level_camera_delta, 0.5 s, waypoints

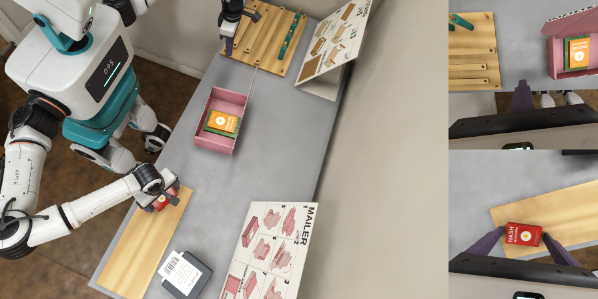R -172 937 195, 0 100 0, -71 0 -70, 112. L 58 797 743, 0 100 0, -28 0 -96, 0. Base. Camera 959, 5 92 38, 100 -5 0

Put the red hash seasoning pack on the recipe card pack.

R500501500500500500469 L501500500500501500501 B500500500
